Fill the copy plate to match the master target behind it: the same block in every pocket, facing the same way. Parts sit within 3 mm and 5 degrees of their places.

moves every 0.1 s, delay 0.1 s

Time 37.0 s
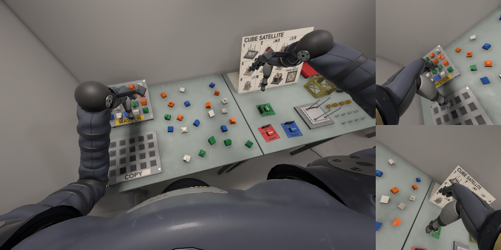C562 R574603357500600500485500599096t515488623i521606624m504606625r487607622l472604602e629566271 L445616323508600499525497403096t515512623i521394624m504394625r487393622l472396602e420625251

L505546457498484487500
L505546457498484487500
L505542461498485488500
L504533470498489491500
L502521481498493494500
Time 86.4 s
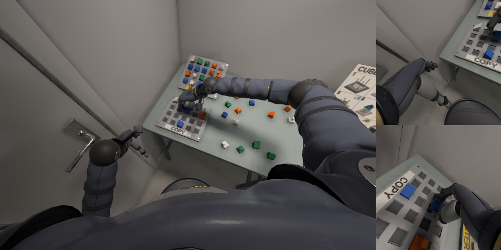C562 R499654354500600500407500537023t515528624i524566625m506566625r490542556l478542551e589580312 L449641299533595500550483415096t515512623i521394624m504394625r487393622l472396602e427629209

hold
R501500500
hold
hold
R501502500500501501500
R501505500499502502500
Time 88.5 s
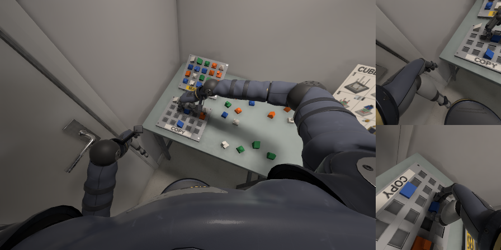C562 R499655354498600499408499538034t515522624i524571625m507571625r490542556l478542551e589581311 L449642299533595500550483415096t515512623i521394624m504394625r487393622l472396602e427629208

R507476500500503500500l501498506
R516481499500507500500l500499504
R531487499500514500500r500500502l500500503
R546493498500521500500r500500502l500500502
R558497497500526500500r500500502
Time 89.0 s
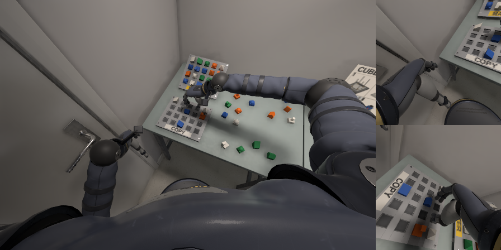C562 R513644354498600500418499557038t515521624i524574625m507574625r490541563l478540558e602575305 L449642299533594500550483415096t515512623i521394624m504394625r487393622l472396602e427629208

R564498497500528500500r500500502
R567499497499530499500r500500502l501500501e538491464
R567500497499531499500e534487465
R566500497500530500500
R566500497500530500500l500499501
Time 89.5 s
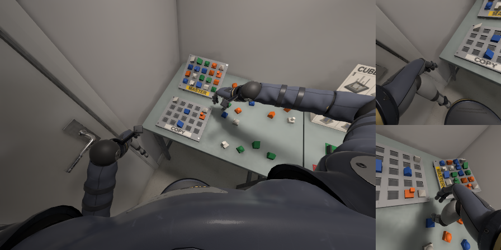C562 R549643352499600501461499592039t515520624i524574625m507574625r490541565l479540559e622570285 L449641299533594500550483415096t515512623i521394624m504394625r487393622l472396602e427629208

R567500497499531499500
R567500497499531499500
R567501497500530500500
R567501498500530500500
R567501498499530499500
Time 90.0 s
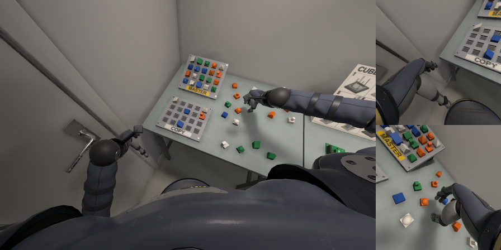C562 R586643350499600501518499598039t515520624i524574625m507574625r490541566l479539560e631561270 L449641299533594500550483415096t515512623i521394624m504394625r487393622l472396602e427629209

R565502497499530499500
R560503497500527500500
R551504498500523500500
R536509499499516499500
R521513499500510499500
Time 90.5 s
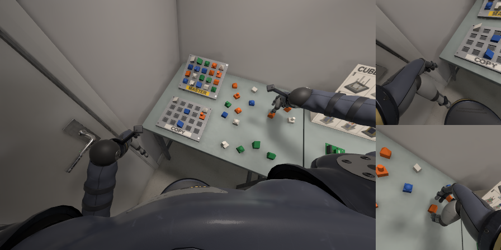C562 R616646348500600500560500580039t515520624i524574625m507574625r490541566l479539560e633557265 L449641299533595500550483415096t515512623i521394624m504394625r487393622l472396602e427629209

R509514499
R502511500
hold
R499501500
R500500500
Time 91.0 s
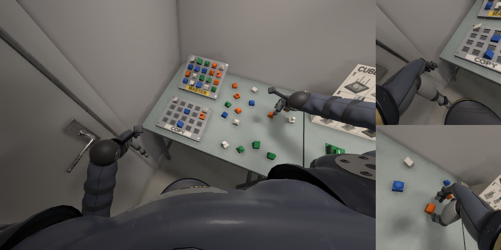C562 R618651348500600500563500578039t515520624i524574625m507574625r490541566l479539560e632559266 L449641299533595500550483415096t515512623i521394624m504394625r487393622l472396602e427629209

hold
R500501500
R499507500
R499514500
R500517500
R500516500t500503501i500496500m500495500e497505507
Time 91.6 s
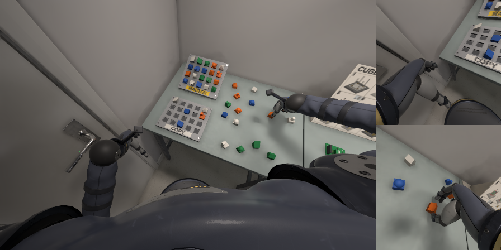C562 R618656348500600500563500578039t515520624i524574625m507574625r490541566l479539560e631562268 L449641299533595500550483415096t515512623i521394624m504394625r487393622l472396602e427629209

R500512500t500509501i500490500
R499507501t500506500i500495500m500495500
R500504499t500505500i500495500m500495500
Rt501503499i499498499m500498499
Rt501510497i499495498m499496498r500500498l500501498
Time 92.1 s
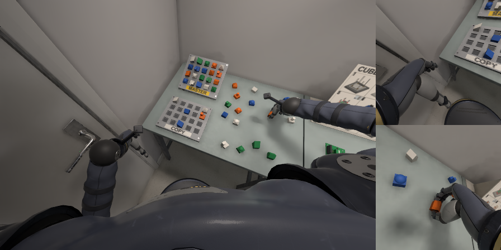C562 R618659348500600500563500578026t515526625i524567625m507567626r490541566l479539560e631563269 L449641299533595500550483415096t515512623i521394624m504394625r487393622l472396602e427629209

Rt502516495i499493498m499494497r500500497l501500497
Rt501517495i499492498l501500497
R499495500t501515496m500493498r500500497l501501497
R499488500i499491498r500500497l501500497
R500480500l500500498
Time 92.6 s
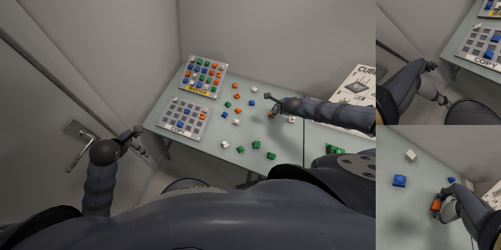C562 R618657348500600501563500578023t515528624i524566625m506567625r490541561l479540555e631562269 L449641299533595500550483415096t515512623i521394624m504394625r487393622l472396602e427629209

R499476500500499500500r500500497l500500498
R493475499500496500500
R484478498499491500500r499501497l500501498
R470484496499484500500
R455489494500477500500
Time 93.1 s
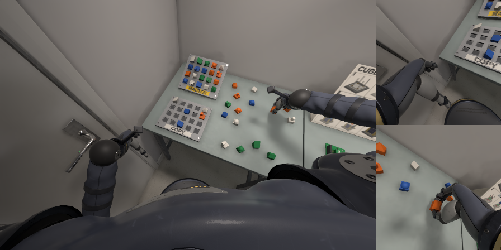C562 R611645347500600500551500586023t515528624i524566625m506567625r490541557l479540552e633557265 L449641299533595500550483415096t515512623i521394624m504394625r487393622l472396602e427629209

R444494492500471500500r500501499l500501499
R437497490500467500500
R434498490500465501500
R434499490500465501500r500501499
R433500490500465501500
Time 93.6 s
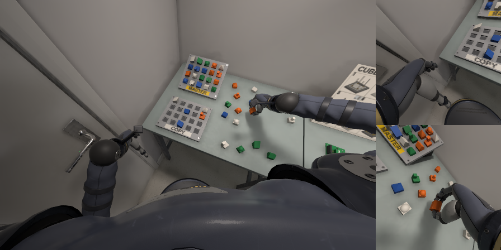C562 R577643342500600500492500600023t515528624i524566625m506567625r490542556l478541551e632560268 L449641299533595500550483415096t515512623i521394624m504394625r487393622l472396602e427629209

R433499491500465500500e489514523
R434500491500465500500
R435500491500466501500
R434501490500466501500
R435500491500466500500
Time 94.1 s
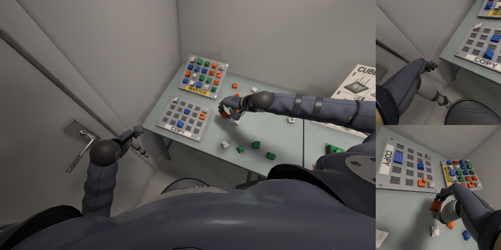C562 R540644338500600500432500574023t515528624i524566625m506567625r490543556l478541551e623569283 L449642299533595500550483415096t515512623i521394624m504394625r487393622l472396602e427629208

R441501491500469500500e471509538
R450502493500473500500
R465505495500481500500
R479508496500489501500
R492513498500495501500
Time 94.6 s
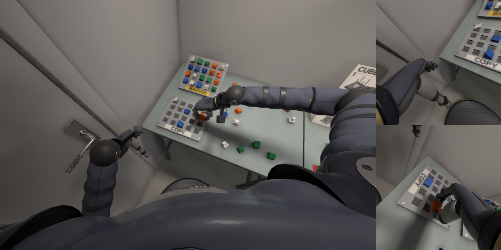C562 R516646335500600500408500539023t515528624i524566625m506567625r490543556l478541551e610574299 L449641299533595500550483415096t515512623i521394624m504394625r487393622l472396602e427629208

R499518499500498500500
R500517500
R500514500
R500509500
R500505500
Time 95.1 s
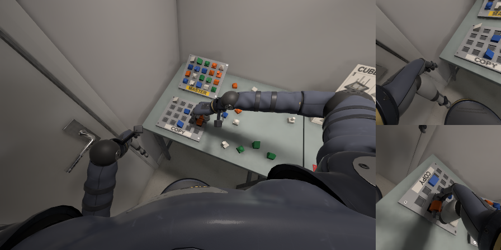C562 R516654335500600500407500537023t515528624i524566625m506567625r490543556l478541551e608577299 L449641299533595500550483415096t515512623i521394624m504394625r487393622l472396602e427629208

hold
hold
hold
R501502500500503501500
R501505500499505501500
R501506500
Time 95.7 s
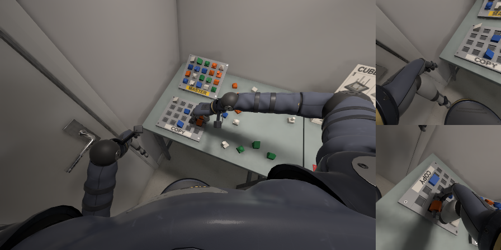C562 R516655335499600500408499540023t515528624i524566625m506567625r490543556l478541551e608579298 L449641299533595500550483415096t515512623i521394624m504394625r487393622l472396602e427629208

R500505500
R500506500
R500505500t500511497i499494498m500495498
R499503500t500504499i500498499m500498499
Rt500499500i500501500m500501500
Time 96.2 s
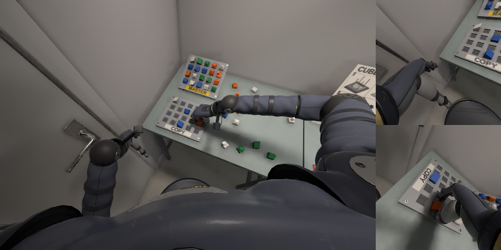C562 R516658335499600499409499541024t514528624i524566625m507567625r490543556l478541551e607580298 L449641299533595500550483415096t515512623i521394624m504394625r487393622l472396602e427629208

Rt500498500i500502500m500502500
Rt500497500i500503500m500503500
Ri500503500m500503500
Ri500502500m500502500
R500500500t500498500
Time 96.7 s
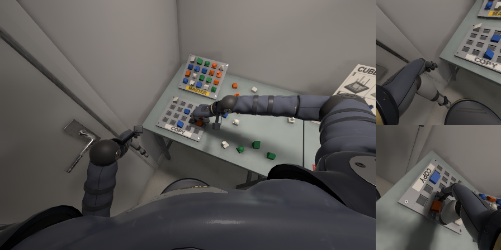C562 R516658335499600499409500541030t514525624i524570625m507570625r490543556l478541551e607580299 L449641299533595500550483415096t515512623i521394624m504394625r487393622l472396602e427629209

R500495500
R500488500t501498500
R500479500r500500503l500499502
R501474499t500496500i500503500m500503500r500499504l501498505
R506476496r500497504l500499504
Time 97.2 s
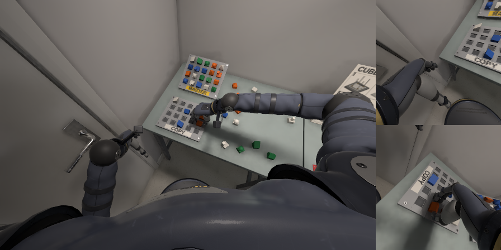C562 R516653335499600499409499541032t515523624i524570625m507571625r490542557l478541552e608578298 L449641299533595500550483415096t515512623i521394624m504394625r487393622l472396602e427629208

R514481492500498500500r500498505
R527487484500495500500r500500504l500500502
R540493476500493500500r500500504
R550497470500491500500
R556499466500490500500r500500502l500500502
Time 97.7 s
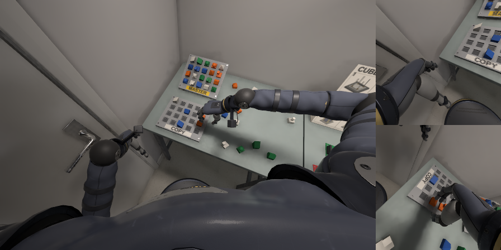C562 R530644326499600500406499533039t515520624i524573625m507574625r490540564l478540557e623567285 L449641299533594500550483415096t515512623i521394624m504394625r487393622l472396602e427629208

R559499465500489500500
R559500465499489500500
R559500465499490500500l501500501
R559501465499489500500
R559501465499489499500l501499501
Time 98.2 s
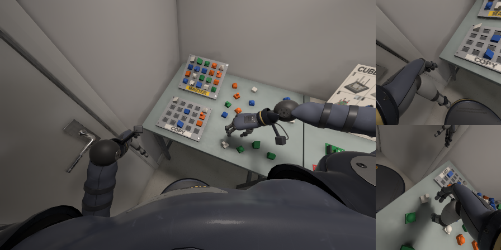C562 R562643306499600500401499514039t515520624i524573625m507574625r490540566l479540559e635551257 L449641299533594500550483415096t515512623i521394624m504394625r487393622l472396602e427629208

R560501465500489499500e505477458
R560501465500490500500
R559501465499490500500
R560502464499489499500
R558502466499489499500
